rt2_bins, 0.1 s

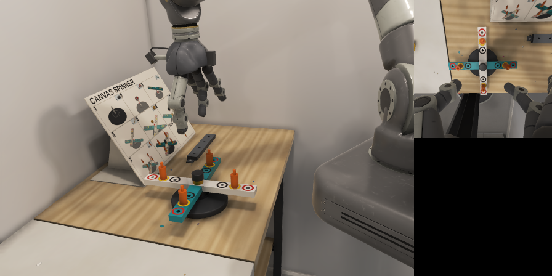R 486 174 245, 0 0 -100, 49 -87 0, 89, tips 0 -57 176, 30 124 157, 0 55 178, -30 125 157. Base. Camera -154 606 508, 74 -55 -39, -61 -79 -6

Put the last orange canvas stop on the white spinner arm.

1 128 128 128 128 128 128 105 128 128 128 128 128 128 128 128 128 128 128 128 128 128 128
